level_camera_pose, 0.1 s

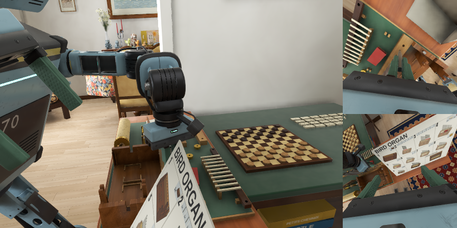R -144 88 227, 50 87 7, -5 11 -99, 110. L -14 317 467, 1 100 0, -88 1 -47, 11. Base. Camera 453, -2 36 93, 100 5 0
R464522307550587507495511401110 L496579367501600500412501453011 B500500500

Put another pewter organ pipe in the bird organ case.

L496581367501600500412501453000
